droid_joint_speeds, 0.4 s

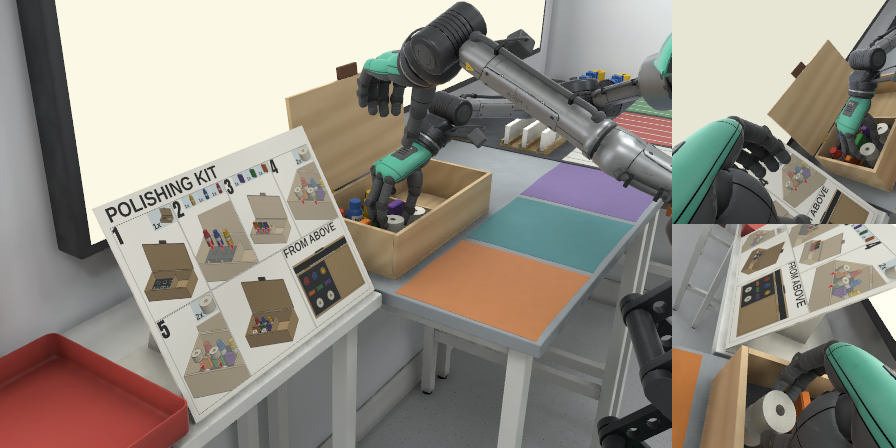R joints 60 43 -56 100 62 -54 4, 569 -84 884, 10 10 -99, 72 68 14, 33, tips 15 22 125, 24 70 125, 7 69 125, -10 43 56, -22 42 51. L joints 99 64 -70 97 122 -60 -32, 538 168 1140, 17 -32 -93, -42 83 -36, 51, tips 15 -14 125, 21 -80 125, 4 -80 125, -12 -81 122, -28 -83 110. Torso joints 234. Base. Camera 442 1135 1439, 17 -89 -42, -98 -19 0

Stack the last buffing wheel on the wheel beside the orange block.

[-0.01, 0.00, -0.01, -0.01, -0.01, 0.02, -0.01, 0.81, 0.000, 0.000, 0.000, 0.000, 0.000, 0.000, 0.000, 0.000, 0.000, 0.000, 0.000, 0.000, 0.000, 0.000, 0.000, 0.00, 0.00, 0.00, 0.00, 0.00, 0.00, 0.00, 0.46, 0.000, 0.000, 0.000, 0.000, 0.000, 0.000, 0.000, 0.000, 0.000, 0.000, 0.000, 0.000, 0.000, 0.000, 0.000, 0.000, 0.000, 0.000, 0.000]
